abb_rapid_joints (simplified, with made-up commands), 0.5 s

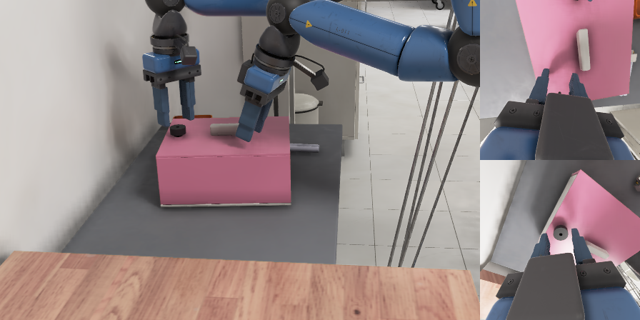R joints -28 29 67 0 -96 72, 545 36 982, 0 0 -100, -68 -73 0, 43. L joints -27 -13 116 -5 -83 13, 399 74 973, 34 -8 -94, -24 -97 0, 41. Torso joints 845. Base. Camera 210 1200 1372, 17 -91 -37, -99 -17 -4
T_ROB_R: MoveAbsJ [-28.4,29.1,66.7,0.0,-95.7,71.6], v10, fine, tool0;
T_ROB_R: g_MoveTo 43.4;
T_ROB_L: MoveAbsJ [-27.0,-12.9,115.8,-4.7,-83.2,13.1], v10, fine, tool0;
T_ROB_L: g_MoveTo 40.6;
Set_torso [845.0];
Set_base [0.0,0.0,0.0];

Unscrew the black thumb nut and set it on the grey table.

T_ROB_R: MoveAbsJ [-28.3,29.6,61.3,0.0,-90.9,71.5], v60, fine, tool0;
T_ROB_L: MoveAbsJ [-26.5,-12.7,111.5,-4.1,-79.6,12.6], v40, fine, tool0;
Set_base [0.0,0.1,0.0];
